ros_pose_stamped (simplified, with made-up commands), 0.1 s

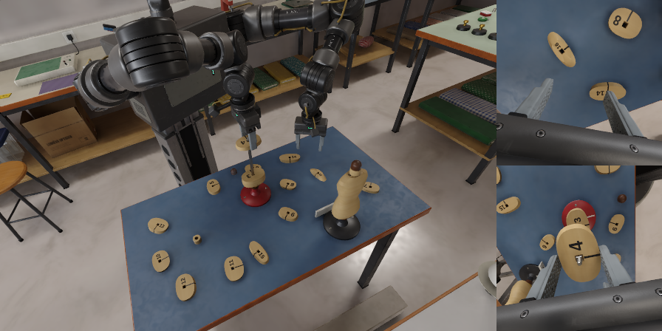R 363 3 277, 0 2 -100, -94 34 0, 55. L 431 241 122, 0 0 -100, -87 -50 0, 73. Base. Camera 861 -409 809, -56 44 -71, 70 71 -11
right_pose: {position: {x: 0.3631, y: 0.0030, z: 0.2769}, orientation: {x: -0.573, y: 0.820, z: 0.006, w: 0.007}}
right_gripper: {position: 0.0554}
left_pose: {position: {x: 0.4307, y: 0.2408, z: 0.1224}, orientation: {x: 0.866, y: -0.500, z: 0.001, w: 0.001}}
left_gripper: {position: 0.0728}
base: {forward: 0.0000, left: 0.0000, turn_left: 0.000}

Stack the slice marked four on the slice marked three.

right_pose: {position: {x: 0.3630, y: 0.0024, z: 0.2614}, orientation: {x: -0.571, y: 0.816, z: 0.052, w: 0.073}}
right_gripper: {position: 0.0508}
left_pose: {position: {x: 0.4309, y: 0.2409, z: 0.1222}, orientation: {x: 0.866, y: -0.500, z: 0.001, w: 0.002}}
